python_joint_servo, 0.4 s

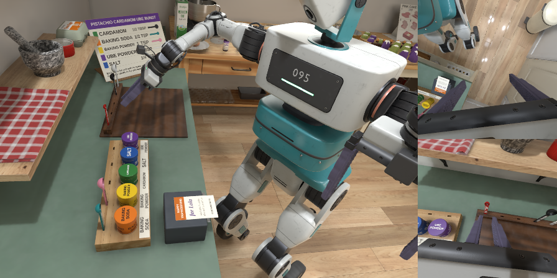R joints 103 113 -115 133 -139 62 65, 380 -525 138, 56 -34 -76, -52 -86 0, 27. L joints 117 66 -84 116 -65 112 -125, 348 301 331, 0 0 -100, 0 100 0, 128. Torso joints 292. Base. Camera 757 314 684, -56 -56 -62, -76 64 11
right.servo_j([1.802, 1.964, -2.014, 2.324, -2.426, 1.085, 1.129])
right.gripper.move(0.027)
left.servo_j([2.043, 1.155, -1.465, 2.022, -1.138, 1.957, -2.177])
left.gripper.move(0.128)
torso.move(0.292)
base.move(0.000, 0.000, 0.000)

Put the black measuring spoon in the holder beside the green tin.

right.servo_j([1.760, 2.175, -1.917, 2.148, -2.223, 0.894, 0.739])
left.servo_j([2.041, 1.156, -1.466, 2.025, -1.141, 1.954, -2.177])
torso.move(0.293)
